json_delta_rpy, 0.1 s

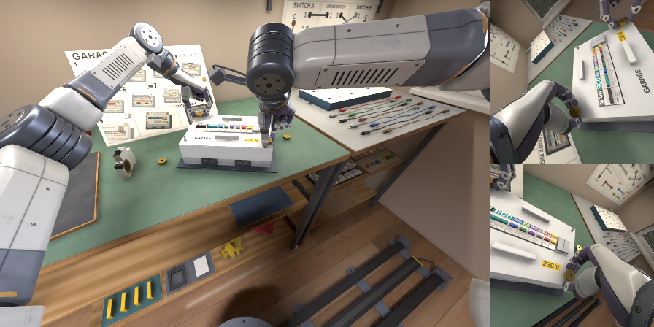R 509 -77 96, 0 0 -100, 92 -38 1, 24, tips 16 27 124, 24 66 125, 6 65 126, -10 43 56, -22 41 51. L 686 138 95, 0 1 -100, -31 95 1, 24, tips 16 -27 125, 24 -66 125, 6 -66 125, -10 -43 56, -22 -42 51. Base. Head -2 41. Camera 134 -2 337, 75 -3 -66, -4 -100 0

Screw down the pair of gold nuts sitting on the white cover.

{"right": {"position": {"x": 0.2, "y": 0.4, "z": -0.3}, "rotation": {"roll": -0.1, "pitch": 0.3, "yaw": 9.9}, "grip": 0.28}, "left": {"position": {"x": -0.2, "y": 0.3, "z": -0.4}, "rotation": {"roll": -0.2, "pitch": -0.2, "yaw": 9.8}, "grip": 0.27}}
